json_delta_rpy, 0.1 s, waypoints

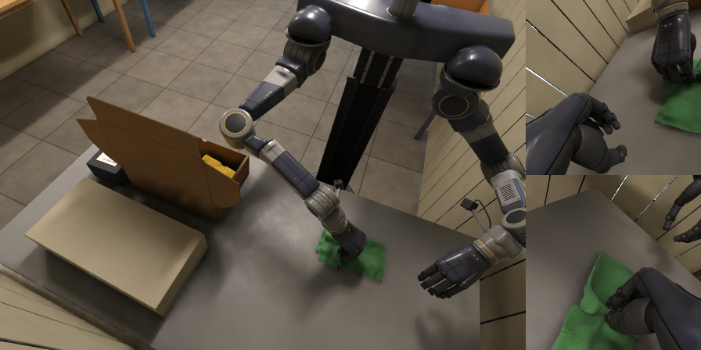R 430 98 806, 0 0 -100, 0 100 0, 0, tips 13 41 125, 21 52 126, 3 51 126, -13 47 121, -28 49 109. L 472 301 902, 13 -11 -98, -75 64 -17, 24, tips 15 -27 124, 21 -66 126, 4 -67 125, -13 -67 121, -27 -69 110. Base. Camera 858 -24 1642, -55 -21 -81, -40 92 4

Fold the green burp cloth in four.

{"right": {"position": {"x": 0.6, "y": 0.0, "z": 15.5}, "rotation": {"roll": 0.0, "pitch": -0.1, "yaw": -0.9}, "thumb": {"thumb_x": 7.0, "thumb_y": 37.1, "thumb_z": -20.2}, "index": {"index_x": -2.2, "index_y": -23.4, "index_z": -11.1}, "middle": {"middle_x": 1.8, "middle_y": -11.1, "middle_z": -5.6}, "ring": {"ring_x": 0.0, "ring_y": 0.9, "ring_z": 0.0}, "little": {"little_x": 0.1, "little_y": 0.0, "little_z": 0.0}}, "left": {"position": {"x": -0.4, "y": -0.5, "z": -0.2}, "rotation": {"roll": 0.2, "pitch": 0.2, "yaw": 0.7}, "grip": 0.26, "thumb": {"thumb_x": 0.0, "thumb_y": -0.1, "thumb_z": 0.0}, "index": {"index_x": 0.0, "index_y": -0.8, "index_z": 0.1}, "middle": {"middle_x": -0.7, "middle_y": -0.4, "middle_z": 0.6}, "ring": {"ring_x": 0.0, "ring_y": -0.1, "ring_z": 0.0}, "little": {"little_x": 0.0, "little_y": -0.2, "little_z": 0.0}}, "base": {"forward": -0.6, "left": -0.6, "turn_left": 0.0}}
